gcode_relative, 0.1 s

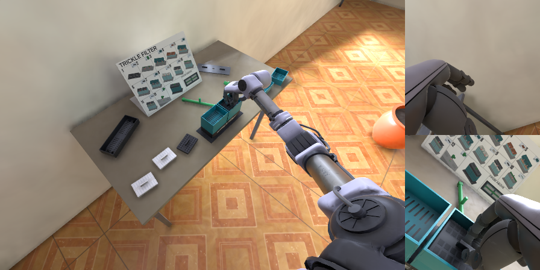R 553 -603 892, 2 -1 -100, 100 4 2, 6, tips 15 36 123, 21 57 125, 5 56 125, -12 43 56, -28 40 51. L 502 409 1070, 29 21 -93, -91 -25 -34, 96, tips 15 12 123, 26 -105 124, 5 -106 125, -16 -106 122, -40 -102 103. Base. Head -46 57. Camera 209 -50 1577, 38 -39 -84, -72 -70 0

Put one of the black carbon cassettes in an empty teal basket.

T1 G91 G1 X0.4 Y0.5 Z6.9 A0.0 B0.0 C0.0 S19.4
T1 M100 (ring) 0.0 0.0 2.0
T1 M100 (little) 0.0 0.0 2.0
